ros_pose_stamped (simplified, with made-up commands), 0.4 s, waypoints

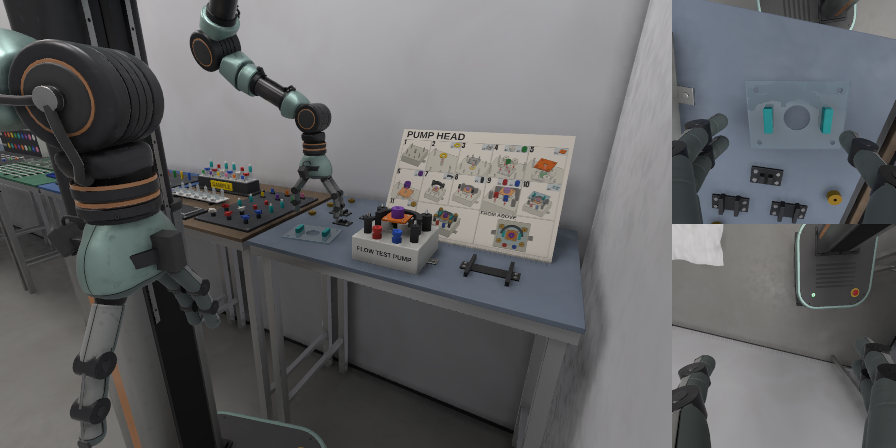R 181 -289 138, 0 0 -100, 0 100 0, 126, tips 0 -75 146, 12 74 147, -12 74 147. L 149 348 77, 0 0 -100, -98 18 0, 105, tips 0 62 146, 12 -60 147, -12 -61 147. Base. Camera 412 -512 374, -22 91 -35, 97 23 -2
right_pose: {position: {x: 0.1812, y: -0.2894, z: 0.1377}, orientation: {x: 0.000, y: -1.000, z: 0.000, w: 0.000}}
right_gripper: {position: 0.1261}
right_thumb: {thumb_x: 0.0000, thumb_y: -0.0749, thumb_z: 0.1456}
right_index: {index_x: 0.0115, index_y: 0.0736, index_z: 0.1467}
right_middle: {middle_x: -0.0115, middle_y: 0.0736, middle_z: 0.1467}
left_pose: {position: {x: 0.1490, y: 0.3485, z: 0.0774}, orientation: {x: -0.638, y: 0.770, z: 0.000, w: 0.001}}
left_gripper: {position: 0.1053}
left_thumb: {thumb_x: 0.0000, thumb_y: 0.0617, thumb_z: 0.1457}
left_index: {index_x: 0.0115, index_y: -0.0603, index_z: 0.1470}
left_middle: {middle_x: -0.0115, middle_y: -0.0610, middle_z: 0.1470}
base: {forward: 0.0000, left: 0.0000, turn_left: 0.000}

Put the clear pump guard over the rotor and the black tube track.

right_pose: {position: {x: 0.1811, y: -0.2894, z: 0.1377}, orientation: {x: 0.000, y: -1.000, z: 0.000, w: 0.001}}
left_pose: {position: {x: 0.1308, y: 0.3597, z: 0.0598}, orientation: {x: -0.657, y: 0.754, z: -0.001, w: 0.001}}
left_gripper: {position: 0.1058}
left_thumb: {thumb_x: 0.0000, thumb_y: 0.0620, thumb_z: 0.1457}
left_index: {index_x: 0.0115, index_y: -0.0606, index_z: 0.1470}
left_middle: {middle_x: -0.0115, middle_y: -0.0614, middle_z: 0.1469}
base: {forward: -0.0003, left: 0.0001, turn_left: 0.000}
